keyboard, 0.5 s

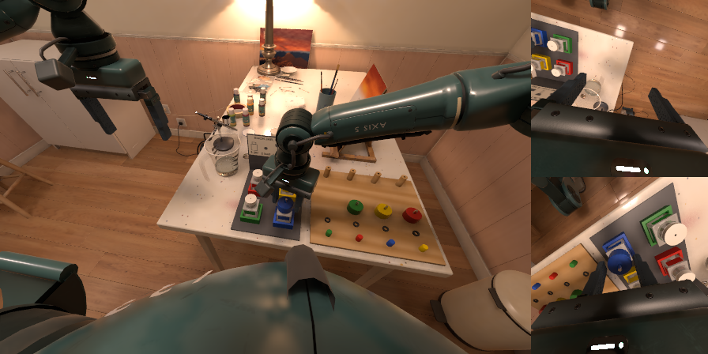R 52 404 282, 0 100 1, -89 0 46, 48. L -252 223 327, 0 100 0, -99 0 16, 110. Base. Camera 493, 0 74 67, 100 0 0

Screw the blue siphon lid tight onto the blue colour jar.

R> e11 x15
